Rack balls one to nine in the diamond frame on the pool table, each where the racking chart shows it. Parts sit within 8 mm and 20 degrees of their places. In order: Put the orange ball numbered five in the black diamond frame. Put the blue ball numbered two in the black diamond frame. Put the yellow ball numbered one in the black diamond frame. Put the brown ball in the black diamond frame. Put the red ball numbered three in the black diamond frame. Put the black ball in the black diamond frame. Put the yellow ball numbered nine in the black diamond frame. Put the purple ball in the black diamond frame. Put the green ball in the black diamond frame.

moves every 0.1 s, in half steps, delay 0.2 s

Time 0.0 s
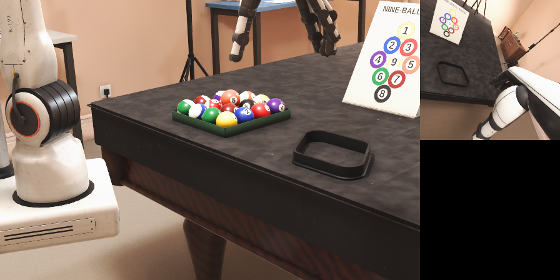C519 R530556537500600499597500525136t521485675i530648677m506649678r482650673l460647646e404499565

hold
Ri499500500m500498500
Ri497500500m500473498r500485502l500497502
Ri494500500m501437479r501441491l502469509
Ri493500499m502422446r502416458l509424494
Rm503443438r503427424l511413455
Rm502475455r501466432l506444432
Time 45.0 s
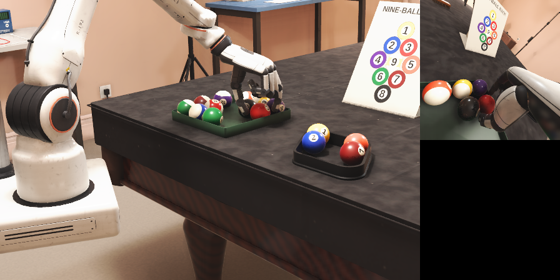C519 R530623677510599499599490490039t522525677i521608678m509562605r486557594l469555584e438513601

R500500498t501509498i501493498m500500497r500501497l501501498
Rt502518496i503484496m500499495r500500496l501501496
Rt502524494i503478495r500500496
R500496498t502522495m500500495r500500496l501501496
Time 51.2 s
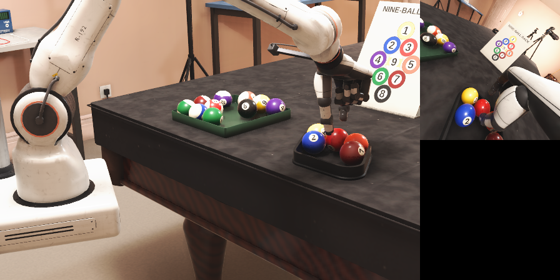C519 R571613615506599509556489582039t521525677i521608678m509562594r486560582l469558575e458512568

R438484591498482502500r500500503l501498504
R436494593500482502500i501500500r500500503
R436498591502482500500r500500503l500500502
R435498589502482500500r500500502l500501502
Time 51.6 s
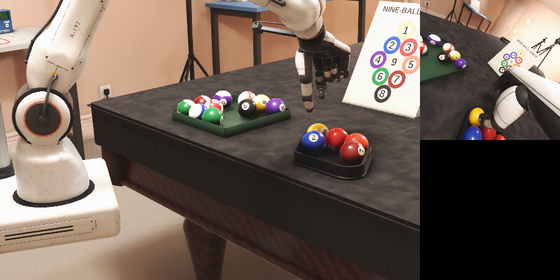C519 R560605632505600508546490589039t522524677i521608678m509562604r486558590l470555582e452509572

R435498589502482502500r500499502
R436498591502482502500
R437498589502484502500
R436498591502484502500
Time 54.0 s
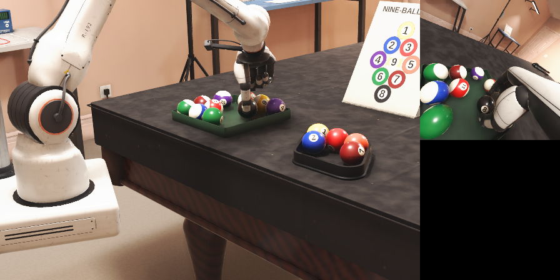C519 R522623689501599510509490599039t522524677i522608678m509561605r486557594l469555585e451514593

hold
hold
hold
R498496498
hold
R500496498
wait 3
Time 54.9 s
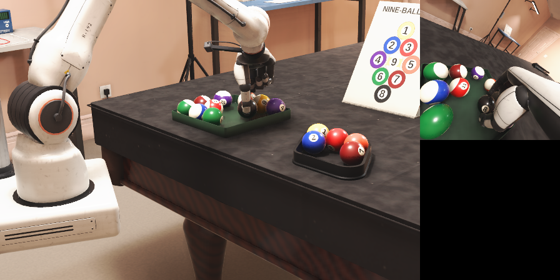C519 R522623689501599510509489599039t522524677i522608678m509561605r486557594l469555585e451514593

Rt500507500i500495500
R498498498t500513500i500489500
Ri500489500
Rt500502499i500500499
R500500498t500510497i501492498m500500497r500500497l501500497
Rt501520495i502483496m500499495r500500496l501501496
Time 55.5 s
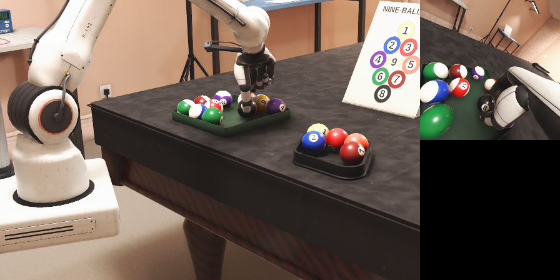C519 R522623689501599510509490599031t522530677i521603678m509561605r486557594l469555585e451514593

Rt502524494i503478495r500500496
R500494498t502525495i503476495m500500495r500500496l501501496
R498484498m500500495r500500496
R499468496500502500500r500501496l501501497
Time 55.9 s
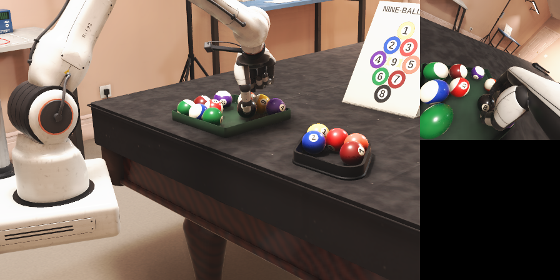C519 R522623689501599510509490599029t522531676i522602677m509561601r486557590l470556581e451515593

R501442494500506500500m500500496r500501496l500501497
R504426487500512500500t502524494m500500496r500501496l500501497
R512424467500524500500
R520436443500534500500m500501497r500501496l500501497
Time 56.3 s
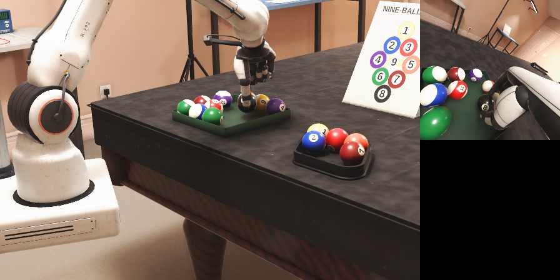C519 R522617689501599510511490599028t522532677i522602678m509561595r486558585l470557577e449513591

R527458428500536500500
R532478419498538500500m500502498r499502498l500501497
R535490414498538500500
R535494414498538500500m500502498r499502499
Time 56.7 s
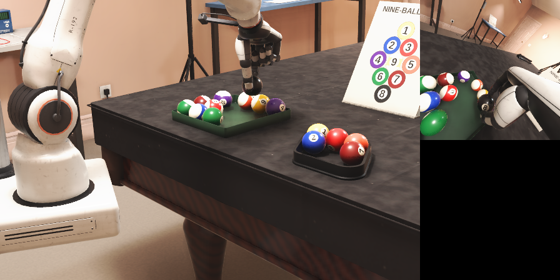C519 R527604679503599511533489594029t522532676i522602678m509562591r486559581l469559574e440506583

R535498414498538500500
R535500414498538498500
R534500412496538499500
R535500414496538499500
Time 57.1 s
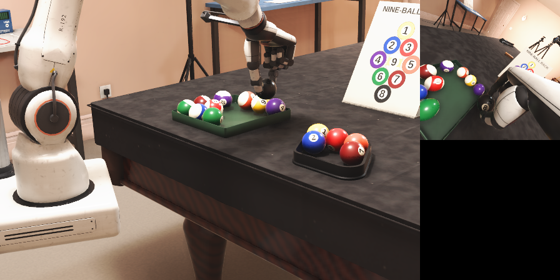C519 R535603661505599510559489580030t522532676i522602678m509564589r485560580l469559572e434503576

R535500418498536498500
R532500421498534498500
R529498425496532499500
R529498427496532499500
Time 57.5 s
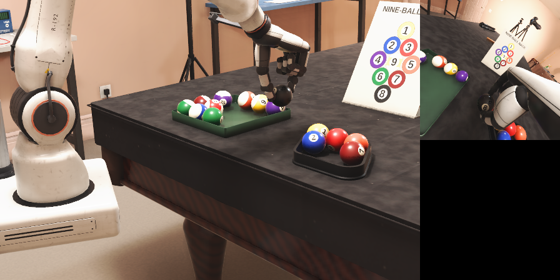C519 R543603643508599508579489560030t522532676i522602678m509564589r485561580l469559572e430501571

R529500429496530499500
R528500432496530499500
R528498432498530498500
R529498427498532498500
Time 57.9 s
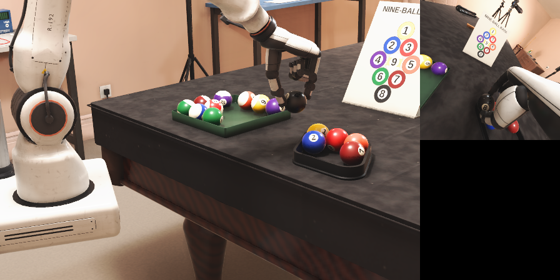C519 R549603627509599506591489540030t522532676i522602678m509564589r485561580l469559572e428501569

R531498425496534501500
R534498420496536501500
R537498416498536498500
R537498414498538498500
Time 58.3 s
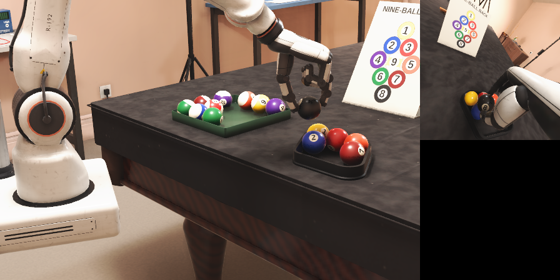C519 R556603612510599503598490517030t522532676i522602678m509564589r485561580l469559572e428501568

R537500414496540499500
R537504416496538499500
R535514416496538499500
R532524423496538501500
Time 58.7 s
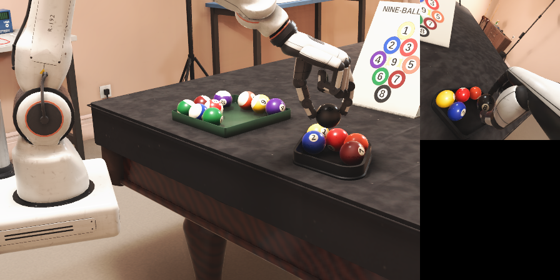C519 R564603594510599501599490489030t522532676i522602678m509564589r485561580l469559572e432501568

R524536443496534499500
R514540467496526499500
R505528485498514498500
R501512496498506498500
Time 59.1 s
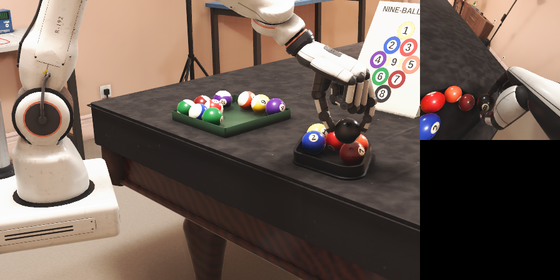C519 R570608579509600498593491463030t522532676i522602678m509564589r485561580l469559572e440504568

R498502498
hold
hold
hold
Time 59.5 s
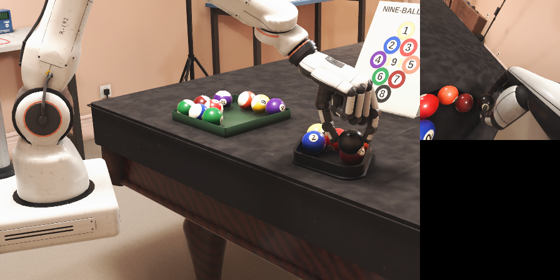C519 R571612577510599496590490457030t522532676i522602678m509564589r485561580l469559572e443505569

hold
Rt503524494i502476494r500501499
R498498500
R496500501
hold
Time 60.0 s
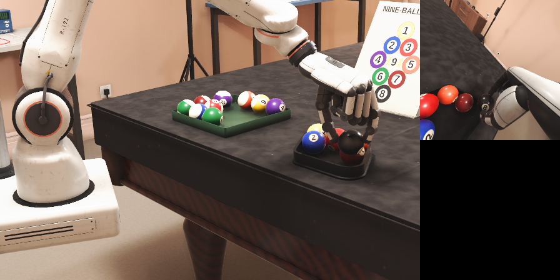C519 R571612577510599496590489457030t522532676i522602678m509564589r486561580l469559572e443505569

R498496498
hold
hold
R494508499
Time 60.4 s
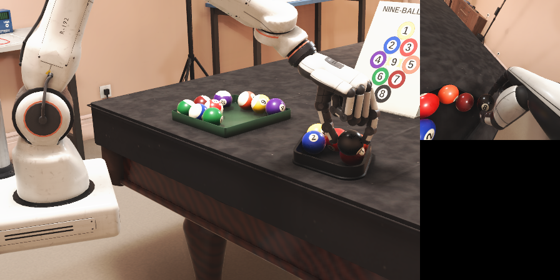C519 R571613577510599496590489457030t523532676i521602678m509564589r486561579l469559572e443505569

R492520500
R494528499
R496530499
R498528498
